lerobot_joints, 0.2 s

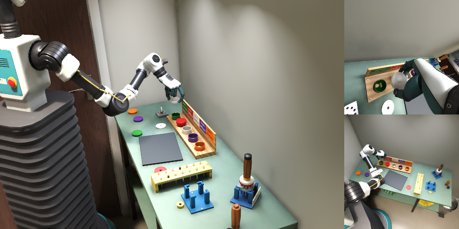R joints 21 30 89 -10 -108 81, 428 -524 150, 0 0 -100, -8 -100 0, 47, tips 15 16 124, 25 78 125, 6 78 125, -10 43 56, -22 42 51. Torso joints 443. Base. Camera -1032 -1146 873, 81 36 -46, 37 -93 -6
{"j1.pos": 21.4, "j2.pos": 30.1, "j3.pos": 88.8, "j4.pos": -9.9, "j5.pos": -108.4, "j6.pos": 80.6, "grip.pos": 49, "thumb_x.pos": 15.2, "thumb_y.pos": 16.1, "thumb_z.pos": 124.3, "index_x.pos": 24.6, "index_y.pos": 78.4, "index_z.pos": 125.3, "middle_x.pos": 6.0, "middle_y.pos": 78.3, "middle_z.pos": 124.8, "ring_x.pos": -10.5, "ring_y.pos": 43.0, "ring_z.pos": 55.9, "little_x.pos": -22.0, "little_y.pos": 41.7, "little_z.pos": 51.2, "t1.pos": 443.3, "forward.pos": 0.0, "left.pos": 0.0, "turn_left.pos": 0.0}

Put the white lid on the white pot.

{"j1.pos": 22.5, "j2.pos": 30.0, "j3.pos": 86.0, "j4.pos": -9.8, "j5.pos": -106.8, "j6.pos": 80.2, "grip.pos": 34, "thumb_x.pos": 18.0, "thumb_y.pos": 48.5, "thumb_z.pos": 115.2, "index_x.pos": 21.9, "index_y.pos": 59.8, "index_z.pos": 121.4, "middle_x.pos": 6.0, "middle_y.pos": 61.6, "middle_z.pos": 120.0, "ring_x.pos": -10.7, "ring_y.pos": 43.3, "ring_z.pos": 55.6, "little_x.pos": -21.3, "little_y.pos": 40.8, "little_z.pos": 52.0, "t1.pos": 443.3, "forward.pos": -18.8, "left.pos": 21.7, "turn_left.pos": -2.7}
